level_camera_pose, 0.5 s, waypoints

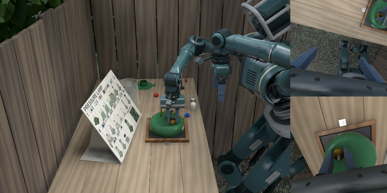R 98 787 1301, 0 100 -1, -100 0 3, 27. L 259 550 1108, 0 100 0, 3 0 100, 110. Base. Camera 881, -2 45 89, 100 4 0
R524697575500600499400500503027 L565637527500600500503500600110 B500500500

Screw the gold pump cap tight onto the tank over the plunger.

R525697575501600500400500493042
